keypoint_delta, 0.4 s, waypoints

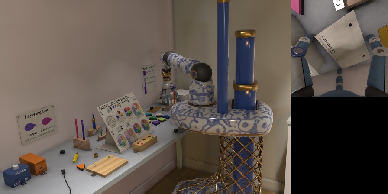R 131 617 2200, 0 100 0, -100 0 -8, 142, tips 0 -80 146, 70 40 146, -70 40 146. Base. Camera 644, -2 26 97, 100 6 0

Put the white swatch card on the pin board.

R499502499474500500526501502t500515500i487493500m513493500 B500500500
